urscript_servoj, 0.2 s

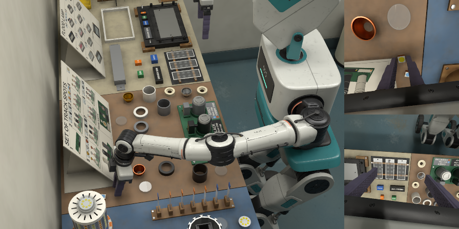R joints 147 77 -111 117 -63 115 -137, 310 -370 268, 0 0 -100, 0 100 0, 128. L joints 91 17 -109 41 -82 69 -146, 686 220 18, 21 3 -98, -16 99 -1, 26. Torso joints 278. Base. Camera 570 1162 1422, -6 -67 -74, -100 9 0
servoj([2.5647, 1.3524, -1.9386, 2.0367, -1.0917, 2.0102, -2.3882]) # right
rq_move(0) # right
servoj([1.5940, 0.2902, -1.8972, 0.7241, -1.4295, 1.1974, -2.5444]) # left
rq_move(203) # left
set_torso([0.278])
set_base([0.000, 0.000, 0.0000])

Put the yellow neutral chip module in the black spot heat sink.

rq_move(229) # left
set_base([0.000, 0.000, 0.0001])
